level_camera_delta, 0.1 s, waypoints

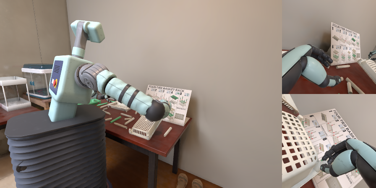R 175 383 978, 19 86 47, 2 -48 88, 5, tips 13 30 104, 21 48 105, 5 47 105. L -250 353 1178, 70 38 -60, -68 13 -72, 36, tips 13 -15 104, 18 -64 105, 3 -63 105. Base. Camera 1109, 0 24 97, 100 -2 0

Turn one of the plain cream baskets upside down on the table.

R511530512486500508495t501517493i497492497m500492496 L499501500499501500501t500501500i500499499m500500500 B501500500
